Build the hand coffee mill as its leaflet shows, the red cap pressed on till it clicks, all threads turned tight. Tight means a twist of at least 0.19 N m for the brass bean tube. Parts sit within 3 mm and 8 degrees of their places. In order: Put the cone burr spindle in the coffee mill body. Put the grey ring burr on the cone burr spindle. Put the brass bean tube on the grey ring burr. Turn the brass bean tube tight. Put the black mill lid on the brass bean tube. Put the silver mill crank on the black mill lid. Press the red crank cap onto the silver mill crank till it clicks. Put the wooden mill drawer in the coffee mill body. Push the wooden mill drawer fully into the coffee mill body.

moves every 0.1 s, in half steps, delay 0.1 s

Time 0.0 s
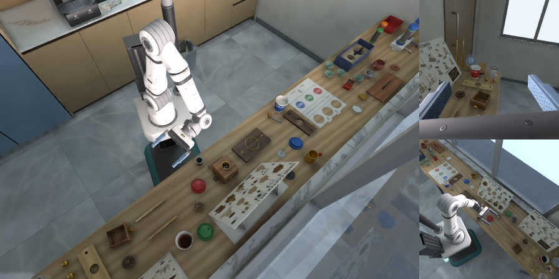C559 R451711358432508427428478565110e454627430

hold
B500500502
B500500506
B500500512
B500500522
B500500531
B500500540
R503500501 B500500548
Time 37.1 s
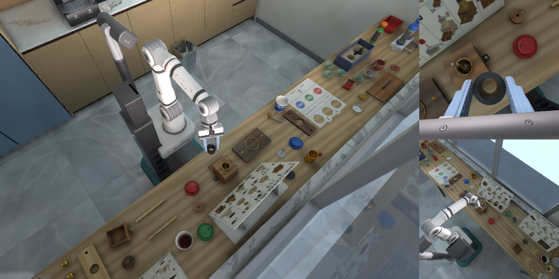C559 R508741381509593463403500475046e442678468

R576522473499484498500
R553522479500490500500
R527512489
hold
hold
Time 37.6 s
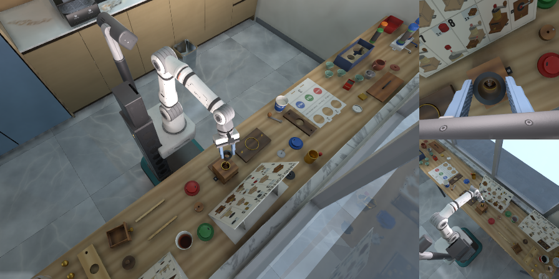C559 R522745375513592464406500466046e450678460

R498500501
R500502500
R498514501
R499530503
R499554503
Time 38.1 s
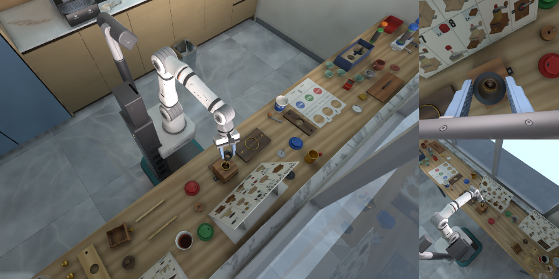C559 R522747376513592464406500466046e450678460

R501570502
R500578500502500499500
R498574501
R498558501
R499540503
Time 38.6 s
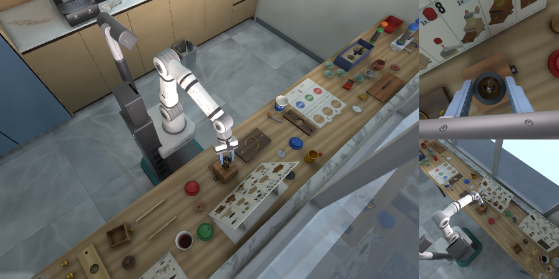C559 R522765376513593465406500466046e453679457

R500520500
R500506500
hold
hold
hold
R500510500
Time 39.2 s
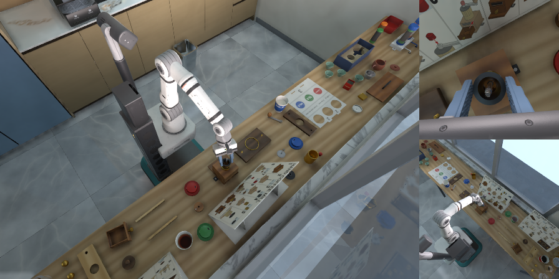C559 R522769376513593464406500466046e454679456

R502522499
R502530499
R500530500
R500528500
R500526500
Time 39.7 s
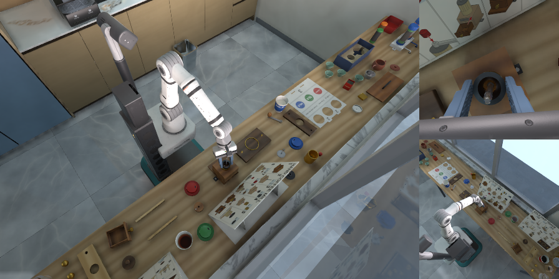C559 R522775376513593464406501466046e456679454

R500516500
R498506501
hold
hold
R500504500500500500516
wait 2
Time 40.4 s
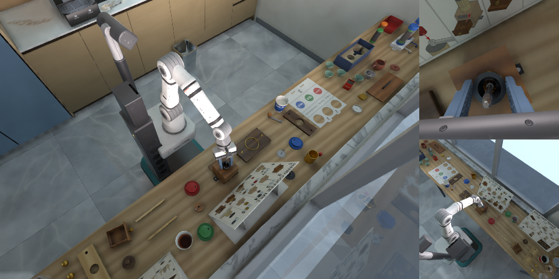C559 R522777376513592464406500466048e456680454

hold
R500498500
hold
hold
hold
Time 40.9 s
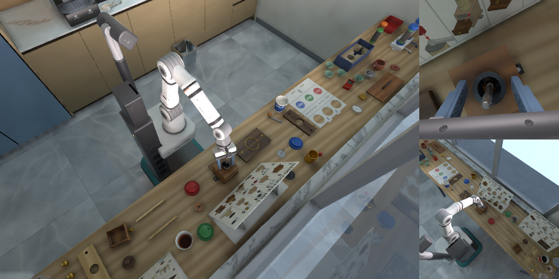C559 R522777376513592464406500466062e457680454

R502478499500500500522
R502452496
R509422489499500498500
R517404479497500499500
R524398472497502499500
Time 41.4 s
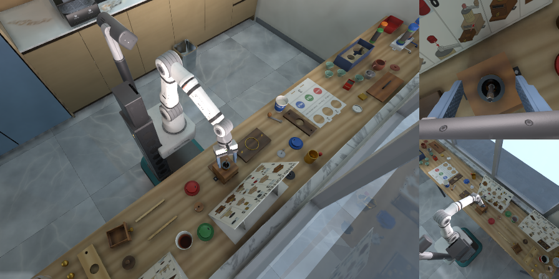C559 R524761373514592463406500466084e454679456

R528404469497502499500
R524424472
R520446479
R509472489
R502490496499500498500
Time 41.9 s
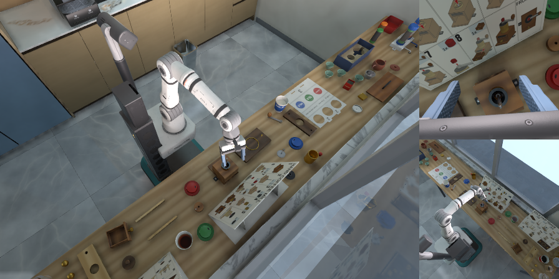C559 R529746368514592462406500467084e456680454

R500498500
hold
hold
hold
B502500500
B507500500
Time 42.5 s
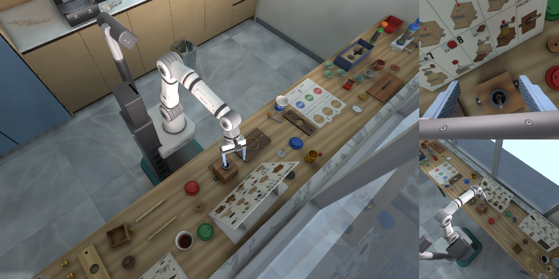C559 R529746368514591462406501467084e456679454

B514500501
B522500501
B530500502
B538500503
B545500504
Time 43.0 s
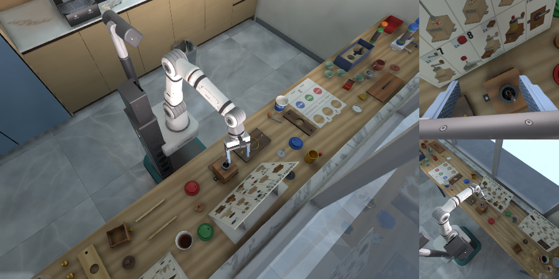C559 R539746376514591462406501467084e466679462

B550500505
B555501506
B559501506
B562500506
B563500505
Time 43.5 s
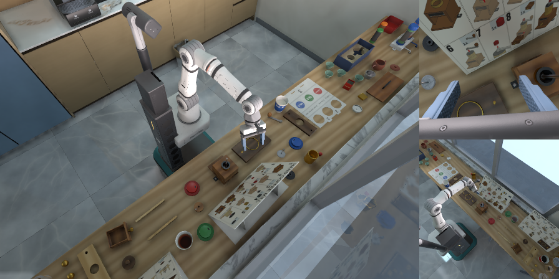C559 R559746393515591462406501466084e487679481

B564501506
R500500500 B564501507
B563501506
B560500505
B557501505
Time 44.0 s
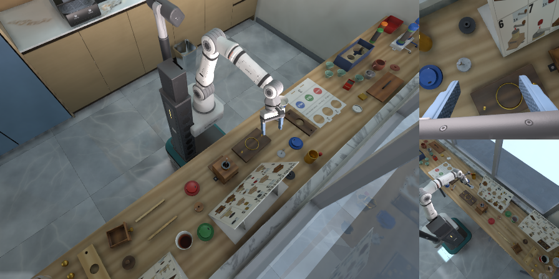C559 R584746415515591462406501465084e512679502

B552501505
B547501504
B540501502
B533501501
B525501500
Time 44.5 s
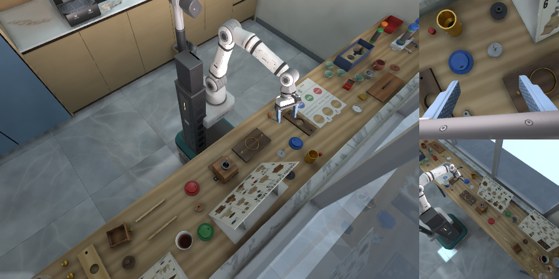C559 R604746432515591462407501464084e529679517

B518501499
B510501499
hold
hold
hold
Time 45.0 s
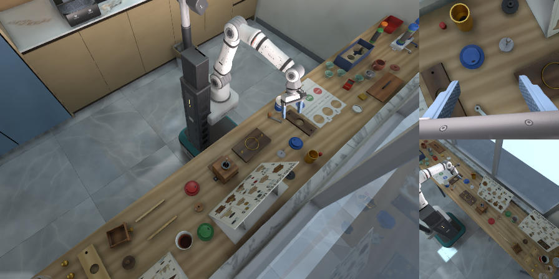C559 R608746436516591462407501463084e532679520

hold
hold
R513512484 B500500500
R531526464
R551544444
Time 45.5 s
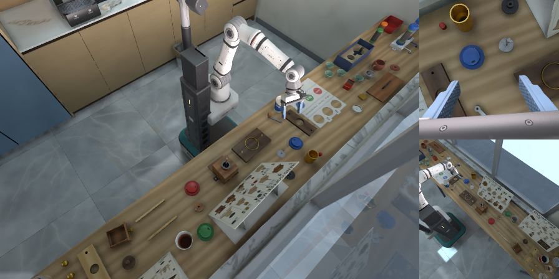C559 R610747434516591462407501463084e536680517

R562554431498502501500
R570560424497502499500
R571560423
R570558424
R571558423497500499500
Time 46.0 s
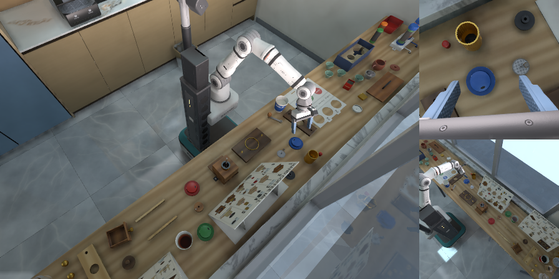C559 R626761416515591462407500464084e554691499

R571560423
R566556426496502498500
R552546438
R538532455
R519514478
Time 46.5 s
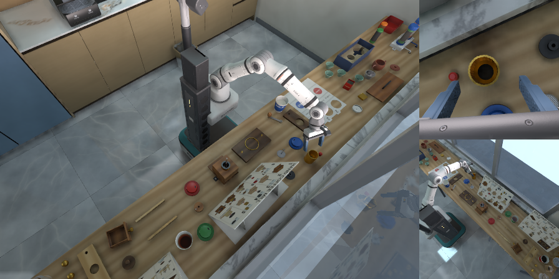C559 R642774399515591460406500465084e569706484

R507504493
hold
hold
R502514499
R502530499
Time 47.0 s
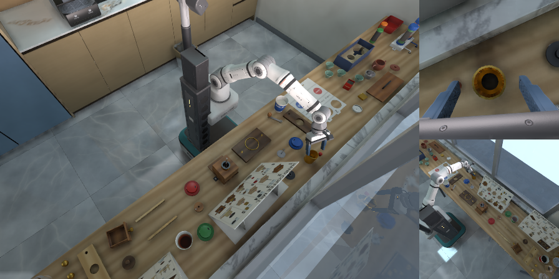C559 R644776397515590460406500465084e570708483

R502548499
R502552499
R503544501
R501532502
R498516501
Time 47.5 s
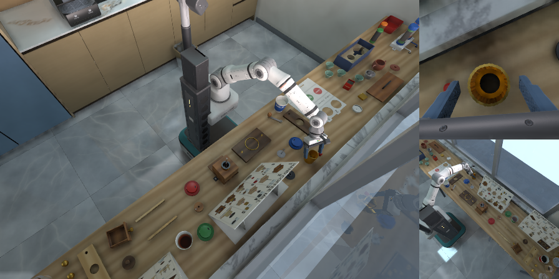C559 R645787397515590460406500465084e572710482

hold
R500500500
hold
R500500500500500500460
R500500500500500500460
R500500500500500500460
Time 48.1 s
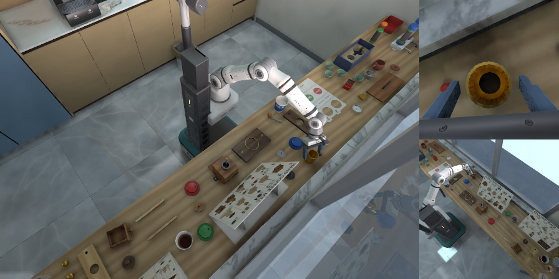C559 R644788397515590460406500465077e572710482

R500500500500500500460
R500500500500500500460
R500500500500500500460
R500500500500500500490
R500500500500500500490
R500500500500500500490
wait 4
R497476499
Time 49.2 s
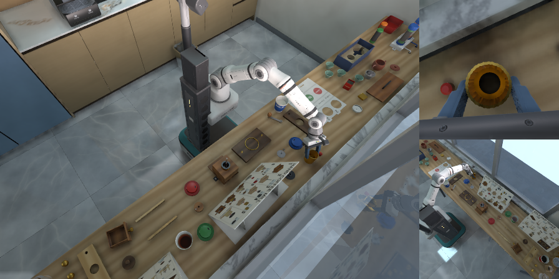C559 R644788397515590460406500465057e572710482

R490450499
R469422501500502500500
R443416505500506500500
R417426505500510500500
R399442508500512500500
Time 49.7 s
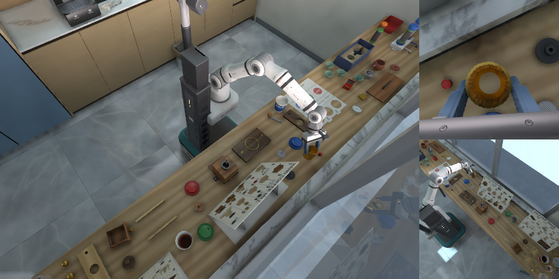C559 R634772397514590459405501469057e563701486

R389456507500512500500
R387462508500514500500
R388464506500514500500
R387466504501516502500
R387464501501516502500
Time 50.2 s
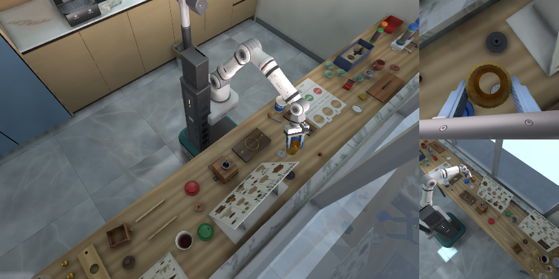C559 R606762399509590458402501480057e546689496

R387464497501518502500
R386464492500520500500
R386464485500520500500
R388464481500520500500
R389464476499522503500
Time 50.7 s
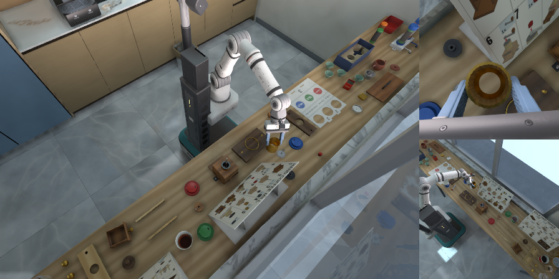C559 R577754397503590457400501497057e534684502

R389464471499522503500
R391464467500522500500
R392464462500522500500
R393466459500522500500
R395466455498522501500
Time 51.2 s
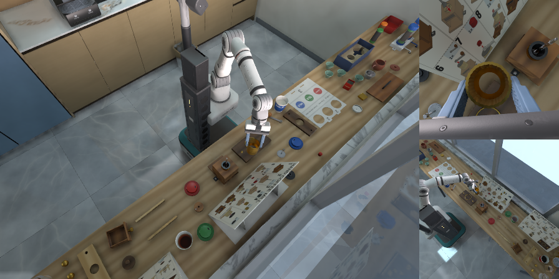C559 R549745388494591458401501516057e527683501

R394466458498520501500
R396472457499520503500
R400482459501518502500
R424504469500514500500
R452518482498510501500
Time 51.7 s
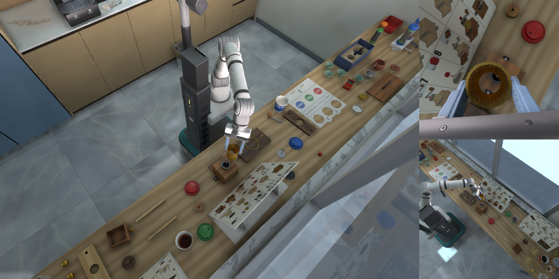C559 R524740378487591460405501532057e522686493

R480516492
hold
hold
R501500502
R501504502
R503520505
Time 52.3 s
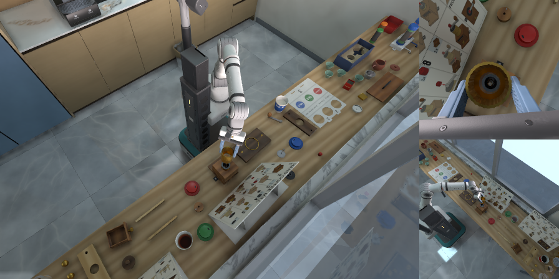C559 R521742377486590459406500534057e522686492

R507540507
R506566506
R502582503
R501576502
R501554502
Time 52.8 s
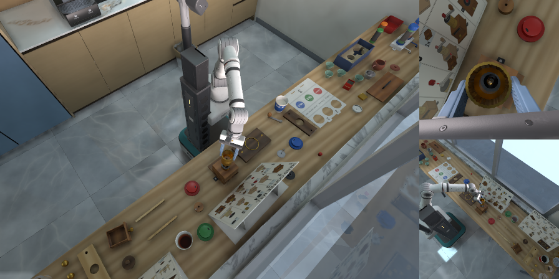C559 R522759378486590460406500534057e522687491

R501526502
hold
R500500500
hold
R500500500
R500506500
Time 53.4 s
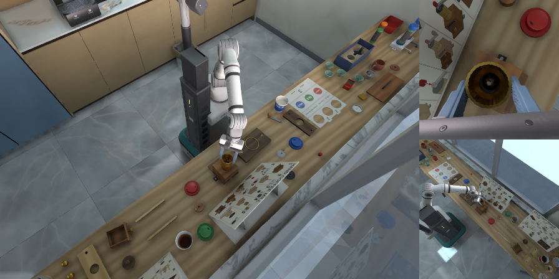C559 R522762378486590460406500534057e522687490

R500512500
R499516498
R500516500
R500516500
R501514502
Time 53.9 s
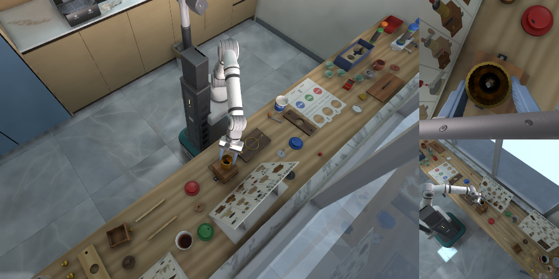C559 R522766377486590460406500534057e522688489

R500508500
hold
hold
R501502502501500497517
hold
hold
